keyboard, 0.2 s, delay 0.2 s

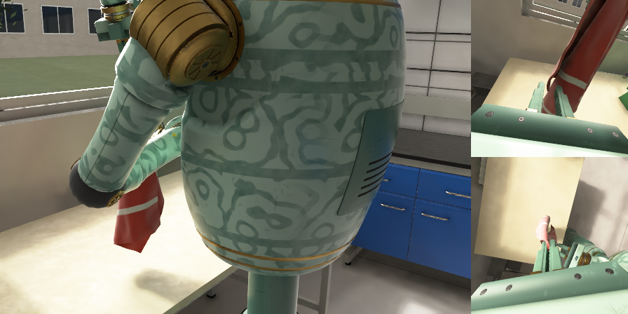R -267 95 1195, 17 96 21, 98 -14 -14, 3. L -250 314 1126, -69 40 61, 66 -1 75, 21. Base. Camera 684, 1 27 96, 100 -3 0

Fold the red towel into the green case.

R> x3 L> a8 f4 w7
